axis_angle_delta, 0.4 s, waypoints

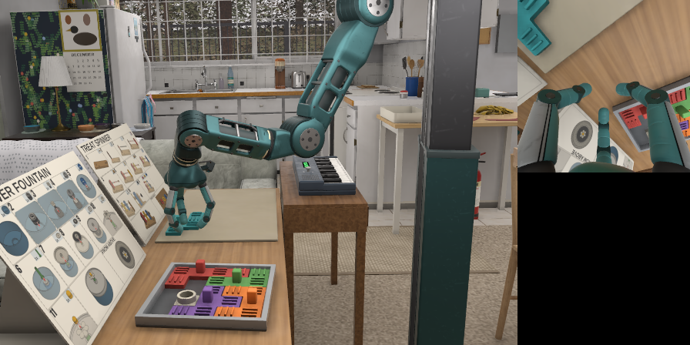R 476 195 886, 0 1 -100, -63 77 1, 44, tips 0 -30 153, 26 15 152, -26 15 152. Base. Camera 57 1227 1264, 22 -95 -23, -97 -22 -2

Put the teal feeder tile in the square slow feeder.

position: 8.0 -12.6 -0.1; rotation: -0.36 -0.04 0.93 2.0; thumb: 0.0 0.0 0.0; index: 0.0 0.0 0.0; middle: 0.0 0.0 0.0
base: 0.0 0.0 0.0
